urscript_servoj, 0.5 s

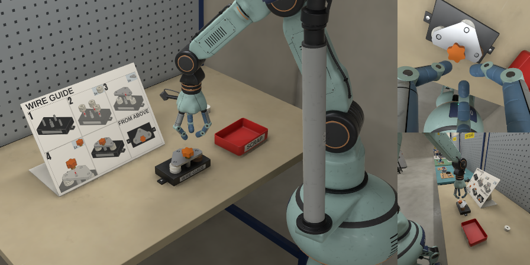R joints -17 14 115 -3 44 119, 396 122 148, 0 0 -100, -17 -99 0, 27, tips 0 -28 144, 16 9 142, -16 9 142. Torso joints 289. Base. Camera -558 1183 1046, 56 -64 -53, -76 -66 -1
servoj([-0.2955, 0.2484, 2.0097, -0.0521, 0.7723, 2.0708])
rq_move(207)
set_thumb([0.000, -0.028, 0.144])
set_index([0.016, 0.009, 0.142])
set_middle([-0.016, 0.009, 0.142])
set_torso([0.289])
set_base([0.000, 0.000, 0.0000])

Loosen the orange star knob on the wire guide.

servoj([-0.3409, 0.3152, 1.9796, -0.0571, 0.7348, 2.5779])
rq_move(174)
set_thumb([0.000, -0.031, 0.146])
set_index([0.027, 0.015, 0.146])
set_middle([-0.027, 0.015, 0.146])
